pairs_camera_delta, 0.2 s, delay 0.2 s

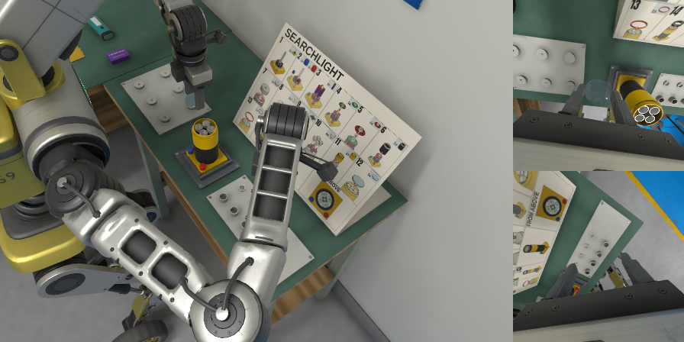R 32 47 791, -6 56 83, -15 81 -56, 80. L -150 -180 989, -7 56 83, 50 74 -45, 47. Base. Camera 860, 6 -56 -83

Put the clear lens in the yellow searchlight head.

R: position x=+0 y=+0 z=+0 rotation rx=+0.1 ry=+0.0 rz=+0.0 | L: position x=+27 y=+31 z=-79 rotation rx=+0.0 ry=-2.4 rz=-4.0 grip=-3 | base forward=+0 left=+0 turn_left=+0.0
